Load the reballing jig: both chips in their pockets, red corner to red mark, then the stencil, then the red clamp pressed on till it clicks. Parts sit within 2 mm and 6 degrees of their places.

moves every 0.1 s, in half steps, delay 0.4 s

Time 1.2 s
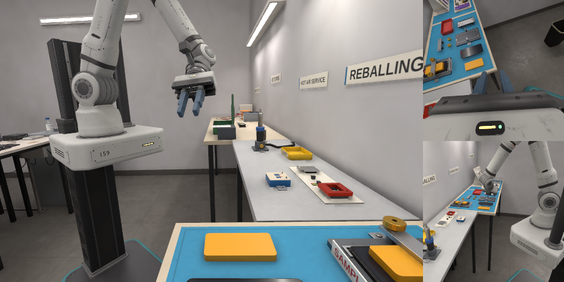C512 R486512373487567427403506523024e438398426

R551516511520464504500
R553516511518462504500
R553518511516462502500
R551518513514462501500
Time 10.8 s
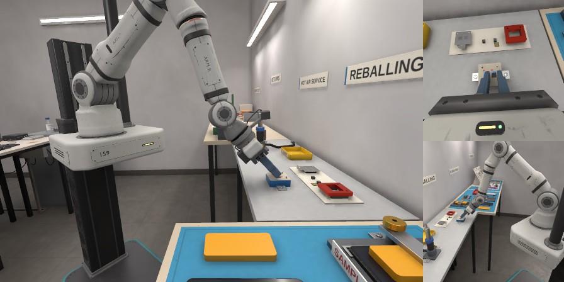C512 R545558388566575497496500400016e473428403

R504500500
R504500500
R506500501
R504500498
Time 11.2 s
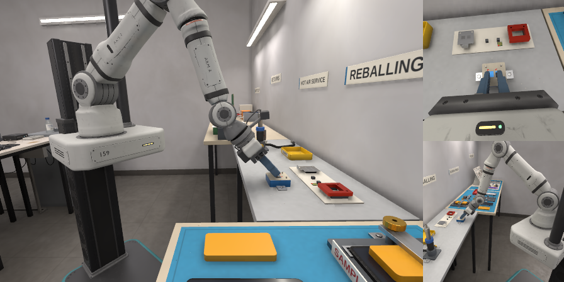C512 R545559390566575497496500400016e473428405

R503494492
R501490488
R501490490
hold
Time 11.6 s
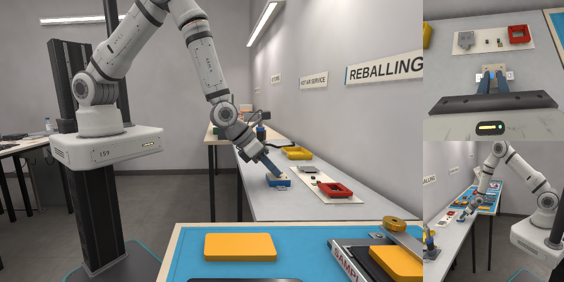C512 R546559390566575497496500400016e474428405

hold
hold
R500488500
R500480500
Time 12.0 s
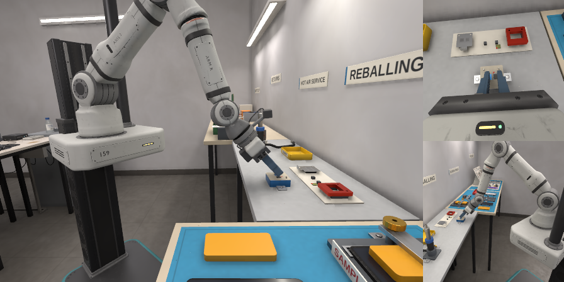C512 R547557389566575497496500400016e473428404

R510480497
R523490494500498498505
R549502489500498496500
R570512483499496494500
R582516482499496492500
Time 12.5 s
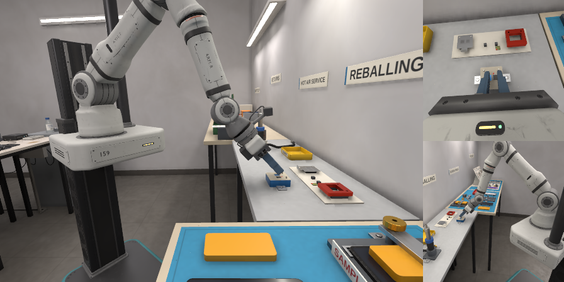C512 R547555389566575497496500400016e472426404

R580516482501496492500
R562510486501498494500
R539504490
R519500496
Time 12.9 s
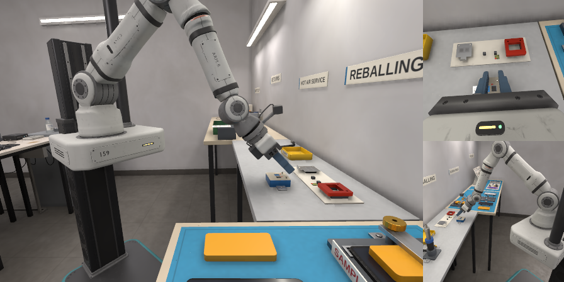C512 R556555386567574498497500400021e474430404

R506498499500500498500
hold
hold
R500500500
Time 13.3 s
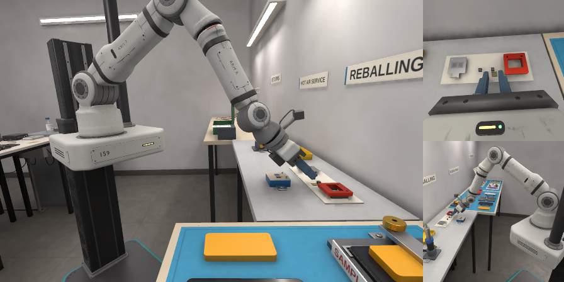C512 R568558383570571500499500400021e480438402

R502506500
R506514501
R508520501
R508522501
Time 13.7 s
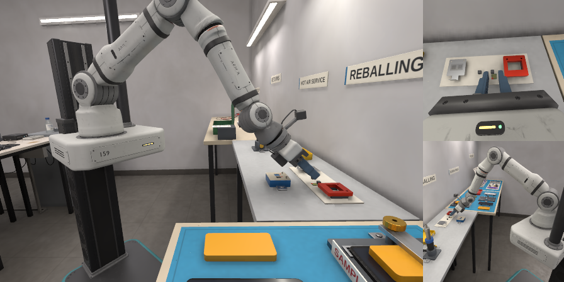C512 R569558383571571500499500400021e480438402

R504518500
R502514500
R502508500
R500506500
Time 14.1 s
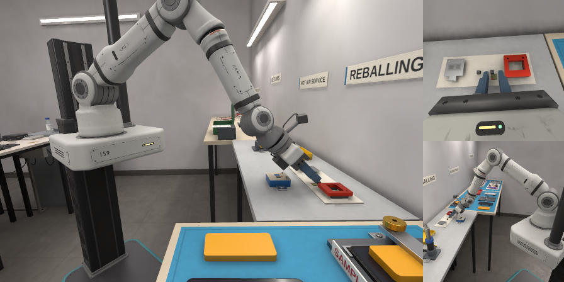C512 R571561383571571500499500400021e481440402

hold
hold
hold
R500504500500500500497
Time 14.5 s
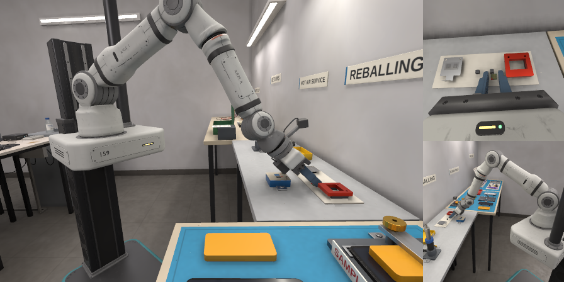C512 R571564383571571500499500400021e483443401

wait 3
R500504498500500502497
hold
R500504498498500502497
hold
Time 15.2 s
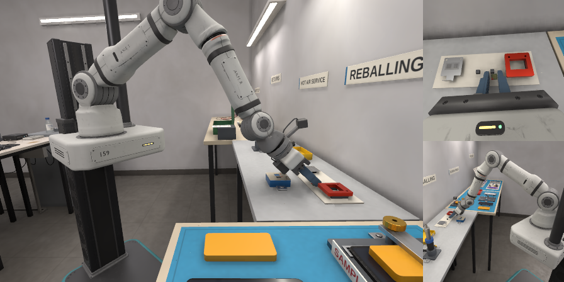C512 R571564383571570500499501400018e483443401

hold
hold
hold
hold
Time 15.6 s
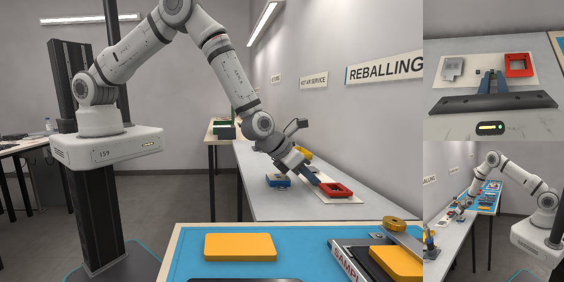C512 R571564383571571500500500400014e483443401

R498492500
R496478500502502502500
R494460499504508504500
R488454501505514509500
R486462503509520513500
R484476502511526515500
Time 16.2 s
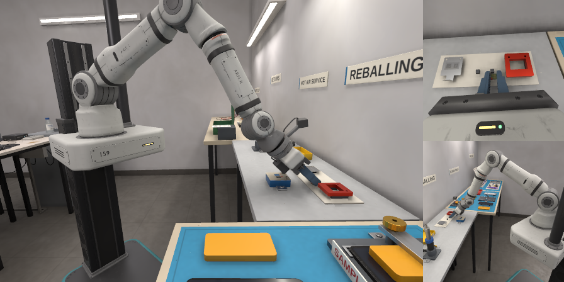C512 R571563383571571500500500400014e483443401

R484490502510530517500
R483498504510532517500
R483502506509532515500
R481502504507532515500
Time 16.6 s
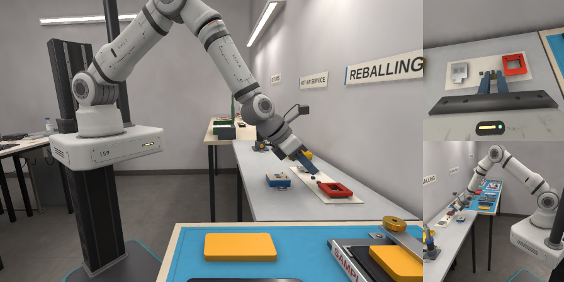C512 R569555384566575496488504401014e479435404

R483502506505532513500
R483502504503534512500
R481502504501536510500
R481502504501536510500
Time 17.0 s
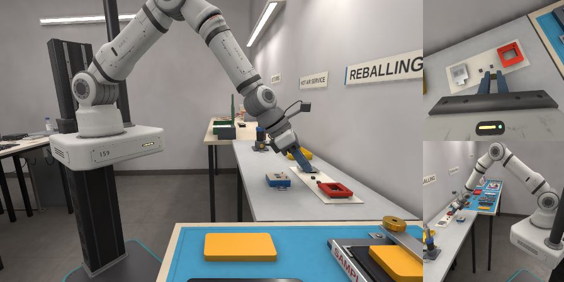C512 R565554384555583487466508406014e478432408

R481502506501538510500
R481502506499538508500
R479502506495538506500
R479500506493536505500
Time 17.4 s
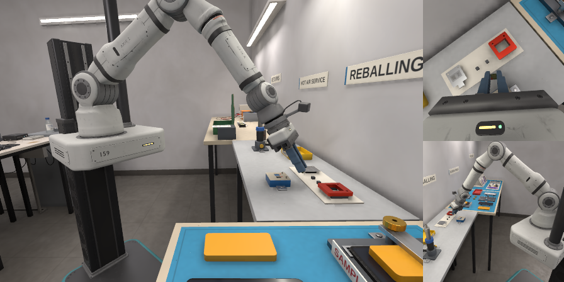C512 R562555385543587477444506417014e478431412

R479502506493538505500
R481502506492538503500
R481502506490536501500
R479500506488536501500
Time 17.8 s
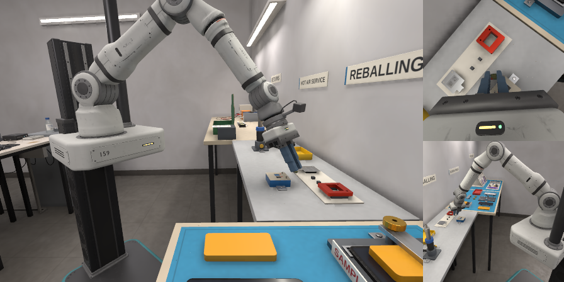C512 R558555386531589466424502435014e480431417

R479500506488536499500
R479500506486536497500
R481500508484534496500
R481502508482534496500
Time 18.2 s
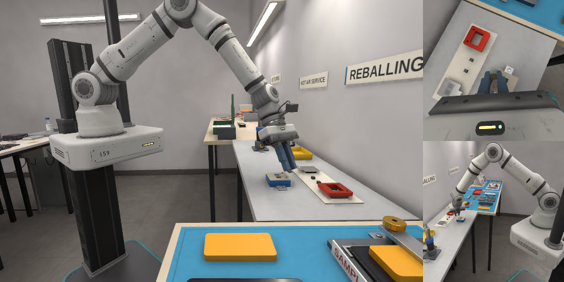C512 R554555387519586453410497456014e482433422

R481502508482532494500
R479500506481532492500
R483500506483526492500
R487500505486520495500
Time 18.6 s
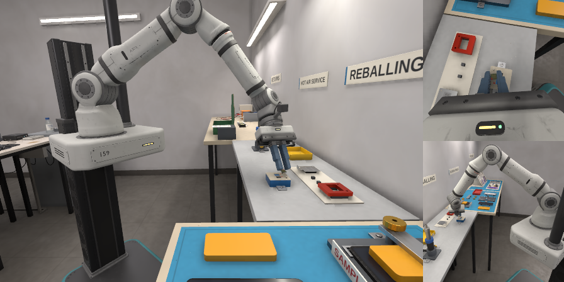C512 R550555389508581441402495480014e484436426

R492500503492510497500
R496500502496504500500
hold
hold
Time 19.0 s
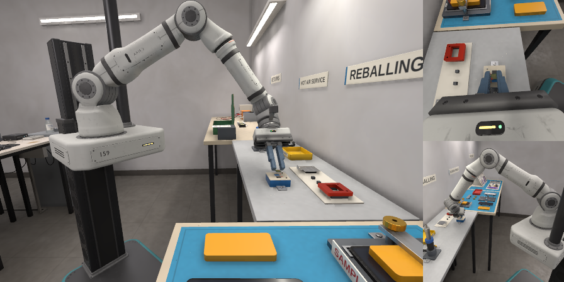C512 R546555390499572431400499501014e487440431

hold
R500506500500502500500
R500514502
R500518502500502500500
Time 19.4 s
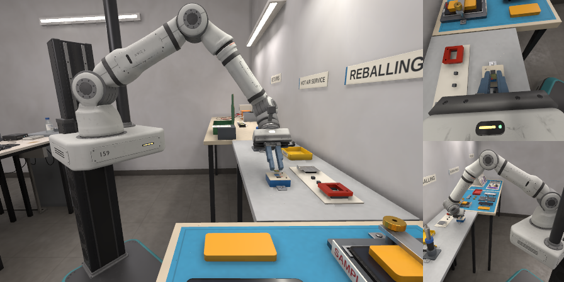C512 R546556390497571429400500504014e488442432

R500512500
R500508500
R500504500500500500505
hold
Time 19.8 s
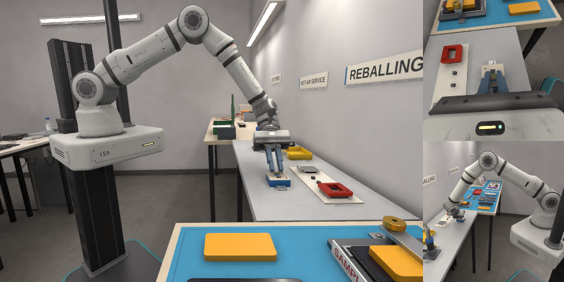C512 R546557390496571429400500505014e489443432

hold
hold
hold
hold
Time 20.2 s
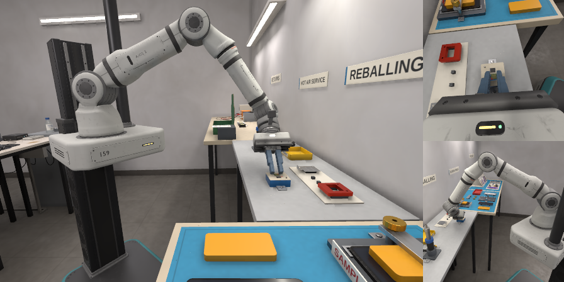C512 R546559390496570429400500505014e489445432

R500500496
R501498492500498500500
R503498492
R502498498
R504500500
R504500500
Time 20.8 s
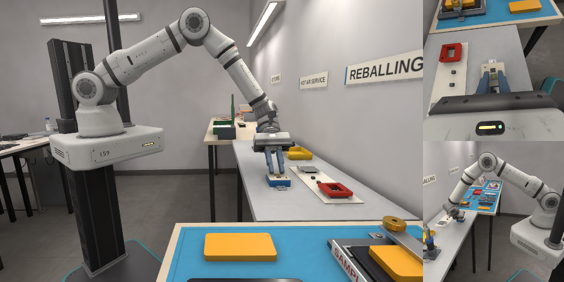C512 R546559390496570429400500505019e489445432

hold
hold
R498498500
R496498498
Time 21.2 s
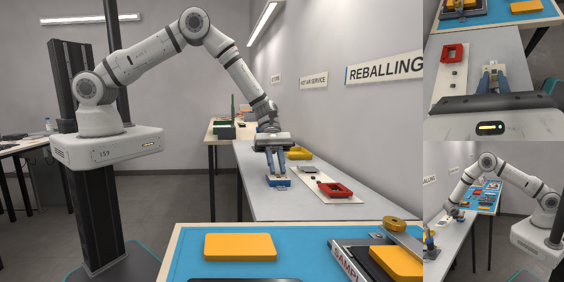C512 R547559389497570429400500504019e489445432

R495498489
R500496482
R510498485
R519500494
R516502500500498500500
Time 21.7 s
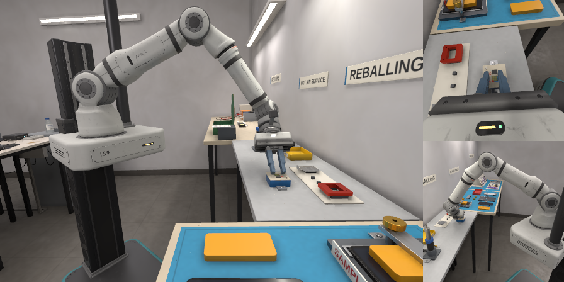C512 R547558389497570429400500504019e489444431

R508502503
hold
R500500504
R502500504
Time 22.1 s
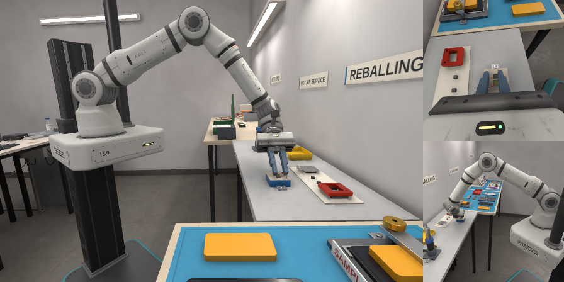C512 R548558387497570429400500504019e490445430

R500500504
R500500504
R498498504
R494494503
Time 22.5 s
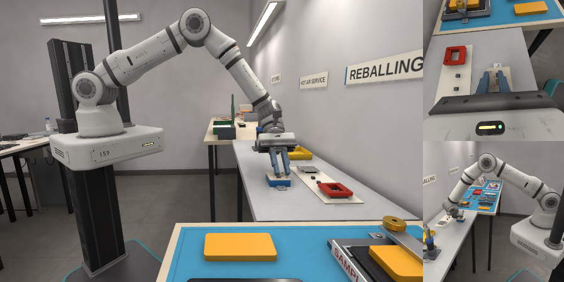C512 R549559387497570429400500504019e490446430

R488490503
hold
hold
R500500500
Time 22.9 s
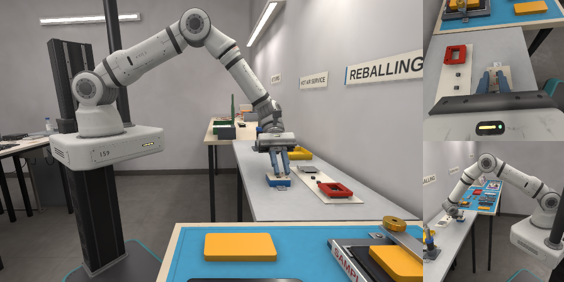C512 R549558388497570429400500504019e490446431

hold
hold
R500486500
R500476502502500500513
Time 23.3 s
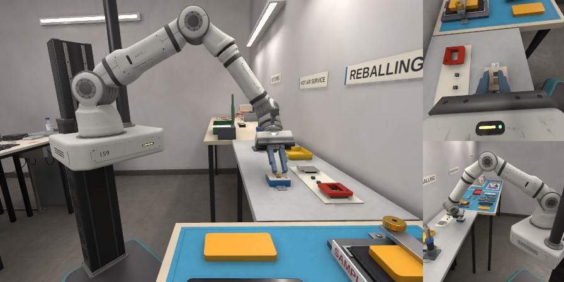C512 R548557388497570429400500503019e489444431

R506476505508492503500
R511488507513482507500
R517496510519474510500
R517500512521472510500
R519500514521468508500
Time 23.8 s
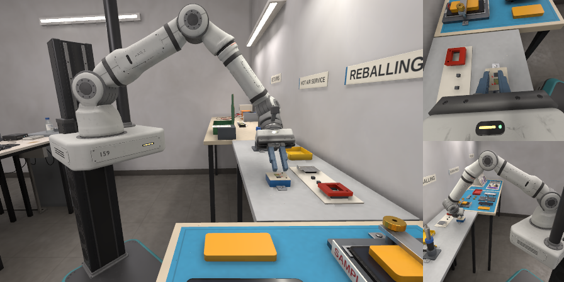C512 R548555388497571429400500504020e488442431

R519504514519468508500
R519504514518466506500
R519502514518466504500
R519502514516464502500
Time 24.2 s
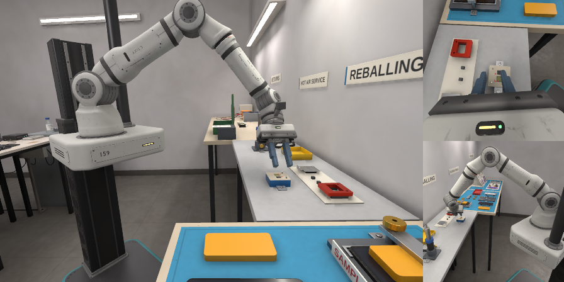C512 R551553390503579438401494488032e486438429

R519502516514464501500
R518502518512464501500
R519500516512464499500
R519502516510462497500
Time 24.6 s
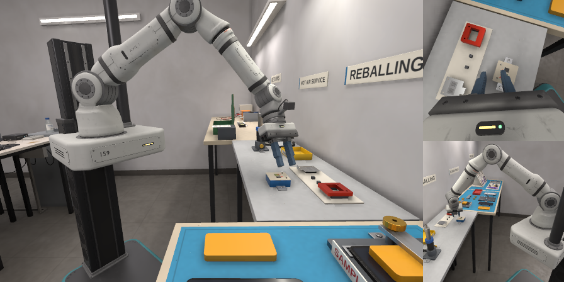C512 R554554393512586451407493464032e483435426

R521502516508462497500
R520502518507462495500
R518500518505462492500
R517500516503462492500
